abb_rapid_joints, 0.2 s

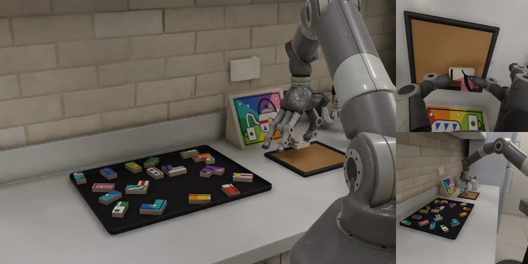R joints 49 50 -9 68 -16 80 -151, 447 -540 58, -5 6 -100, 34 94 4, 45, tips 0 -37 159, 30 109 169, 0 32 160, -30 109 169. Torso joints 771. Base. Camera -93 733 562, 55 -76 -33, -81 -58 -1
MoveAbsJ [49.2,49.7,-8.9,67.9,-16.0,80.0,-150.9], vmax, fine, tool0;
g_MoveTo 45.4;
Set_thumb [0.0,-36.7,159.0];
Set_index [30.3,108.6,169.1];
Set_middle [0.0,32.0,160.0];
Set_ring [-30.3,108.6,169.1];
Set_torso [771.5];
Set_base [0.0,0.0,0.0];

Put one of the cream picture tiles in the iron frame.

MoveAbsJ [53.1,54.1,-9.5,60.1,-16.9,83.8,-153.2], vmax, fine, tool0;
g_MoveTo 30.5;
Set_thumb [0.0,-34.7,158.0];
Set_index [30.3,108.5,169.2];
Set_middle [0.0,28.9,158.7];
Set_ring [-30.3,108.5,169.2];
